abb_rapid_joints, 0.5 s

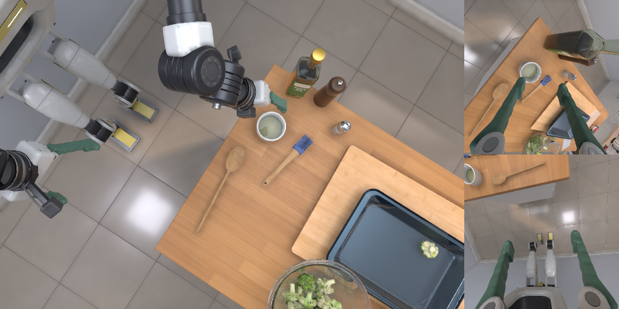R joints 159 31 -91 129 -77 33 -166, 410 -140 314, 12 10 -99, 0 -99 -10, 124. L joints 153 12 -129 91 -68 12 107, 680 228 213, 34 25 -91, 75 50 42, 71. Torso joints 464. Camera 706 25 1019, -4 7 -100, 84 54 0
T_ROB_R: MoveAbsJ [159.5,30.7,-91.2,128.7,-76.6,33.3,-166.0], vmax, fine, tool0;
T_ROB_R: g_MoveTo 124.0;
T_ROB_L: MoveAbsJ [153.0,11.7,-129.2,90.8,-68.4,11.6,106.6], vmax, fine, tool0;
T_ROB_L: g_MoveTo 71.4;
Set_torso [463.8];

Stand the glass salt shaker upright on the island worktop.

T_ROB_R: MoveAbsJ [159.2,35.6,-88.5,135.9,-73.3,26.3,-161.1], vmax, fine, tool0;
T_ROB_L: MoveAbsJ [143.0,0.1,-134.8,85.9,-69.7,-12.1,69.1], vmax, fine, tool0;
